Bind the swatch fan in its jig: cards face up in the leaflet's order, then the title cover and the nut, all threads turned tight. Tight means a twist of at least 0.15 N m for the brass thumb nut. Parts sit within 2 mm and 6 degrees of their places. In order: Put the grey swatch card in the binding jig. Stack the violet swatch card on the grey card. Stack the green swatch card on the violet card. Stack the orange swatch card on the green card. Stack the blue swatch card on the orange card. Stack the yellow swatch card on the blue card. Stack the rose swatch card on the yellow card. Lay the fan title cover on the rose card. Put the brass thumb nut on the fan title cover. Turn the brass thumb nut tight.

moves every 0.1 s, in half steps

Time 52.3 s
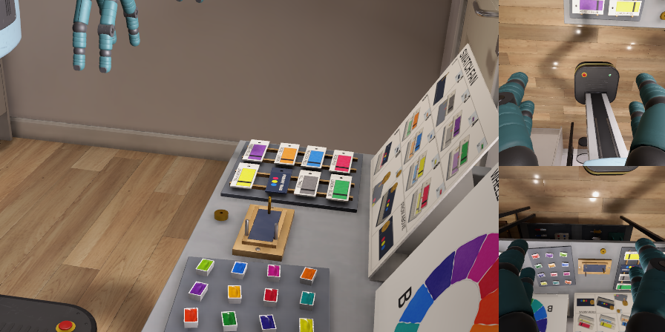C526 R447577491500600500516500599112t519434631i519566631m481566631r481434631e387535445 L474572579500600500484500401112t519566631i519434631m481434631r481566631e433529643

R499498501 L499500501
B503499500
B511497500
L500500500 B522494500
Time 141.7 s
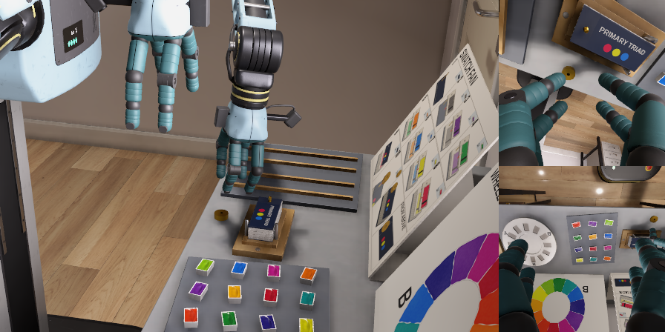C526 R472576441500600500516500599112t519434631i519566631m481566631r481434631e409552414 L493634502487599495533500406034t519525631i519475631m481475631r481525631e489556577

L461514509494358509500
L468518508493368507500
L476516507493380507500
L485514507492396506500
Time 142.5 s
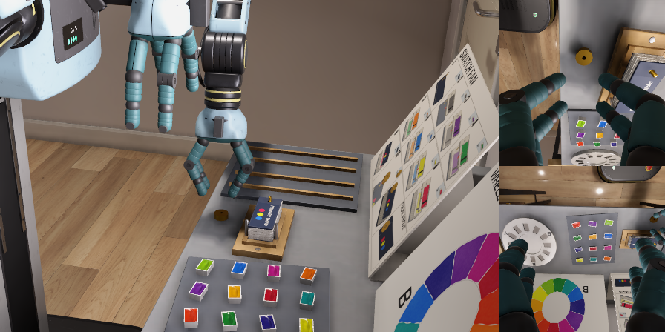C526 R472576441500600500516500599112t519434631i519566631m481566631r481434631e408552413 L487638502498597477600500492034t519525631i519475631m481475631r481525631e487544580

hold
hold
hold
L499510501500518500500
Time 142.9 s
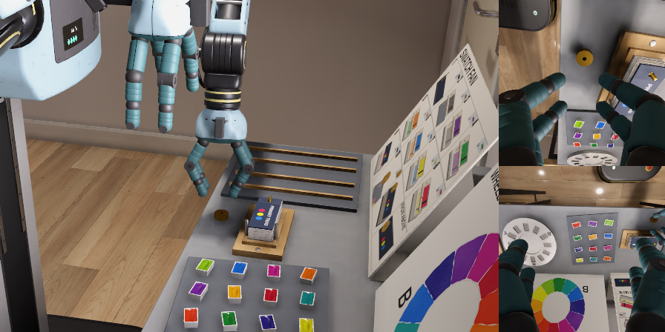C526 R472576441500600500516500599112t519434631i519566631m481566631r481434631e408552413 L488638503498597478600500494034t519525631i519475631m481475631r481525631e487544580

L500526500500530500500
L501544501500530500500
L501556501
L500554503
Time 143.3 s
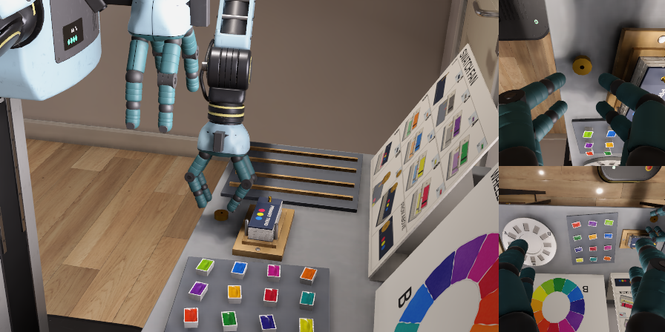C526 R473576441500600500516500599112t519434631i519566631m481566631r481434631e408552413 L488645502495598478598501480034t519525631i519475631m481475631r481525631e489550580

L499542501
L497530503
L499520501
hold
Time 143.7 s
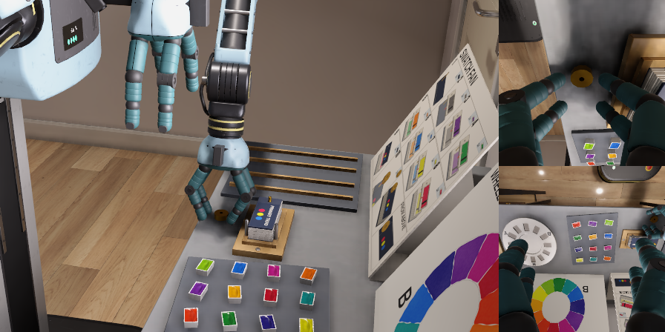C526 R472576441500600500516500599112t519434631i519566631m481566631r481434631e408552413 L488650502495597478598500479034t519525631i519475631m481475631r481525631e489554578

hold
hold
Lt500496500i500504500m500505500r500496500
hold
Lt500496500i500504500
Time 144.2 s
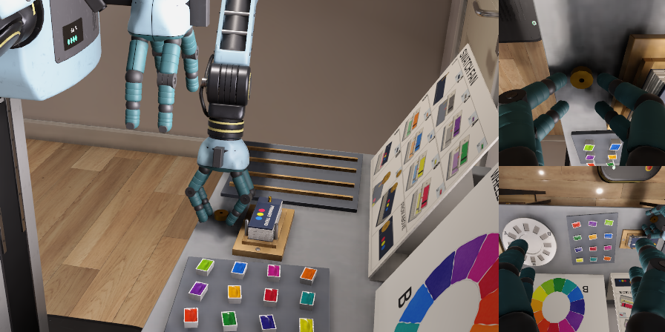C526 R472576441500600500516500599112t519434631i519566631m481566631r481434631e408552413 L488651502495597478598500479029t519523631i519477631m481478631r481523631e489554578

Lt500496500i500504500m500505500r500496500
Lt500496500i500504500m500505500r500496500
Lt500496500i500504500
Lt500499500i500501500m500501500r500500501
